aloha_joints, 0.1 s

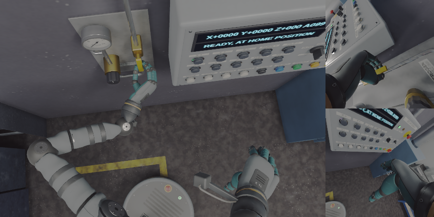R joints 140 19 -87 92 -77 97 -106, 383 4 1253, 0 0 -100, 100 0 0, 96, tips 15 -12 123, 21 106 124, 4 106 125, -13 107 122, -28 104 102. L joints 17 87 -43 120 -33 -53 31, 490 431 1025, 61 79 -6, -80 60 -6, 10, tips 13 -32 124, 21 -57 124, 4 -56 124, -13 -59 122, -28 -61 110. Torso joints 726. Camera 284 164 1913, 15 13 -98, 61 -79 -1
[0.298, 1.522, -0.759, 2.091, -0.568, -0.924, 0.547, 0.11, 0.013, -0.032, 0.124, 0.021, -0.057, 0.124, 0.004, -0.056, 0.124, -0.013, -0.059, 0.122, -0.028, -0.061, 0.110, 2.446, 0.329, -1.518, 1.608, -1.348, 1.686, -1.842, 1.00, 0.015, -0.012, 0.123, 0.021, 0.106, 0.124, 0.004, 0.106, 0.125, -0.013, 0.107, 0.122, -0.028, 0.104, 0.102, 0.726]

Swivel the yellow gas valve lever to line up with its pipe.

[0.289, 1.534, -0.765, 2.108, -0.583, -0.936, 0.572, 0.12, 0.013, -0.032, 0.124, 0.021, -0.058, 0.124, 0.004, -0.057, 0.124, -0.013, -0.062, 0.122, -0.028, -0.064, 0.110, 2.448, 0.329, -1.516, 1.610, -1.346, 1.688, -1.840, 1.00, 0.015, -0.012, 0.123, 0.021, 0.106, 0.124, 0.004, 0.106, 0.125, -0.013, 0.107, 0.122, -0.028, 0.104, 0.102, 0.726]
